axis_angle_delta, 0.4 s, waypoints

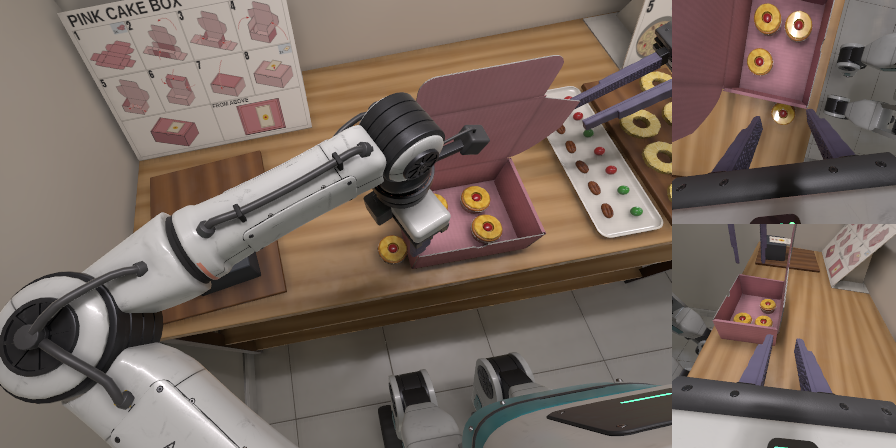R 536 -202 162, 1 82 -57, 100 -1 0, 35. L 402 143 126, 5 -13 -99, -94 -34 0, 72. Base. Camera 209 248 627, 41 0 -91, -17 -98 -8

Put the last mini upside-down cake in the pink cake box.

right position: 0.0 0.0 0.0
left position: 0.1 1.8 -0.3; rotation: -0.01 0.00 -1.00 20.2
base: 0.0 0.0 0.0
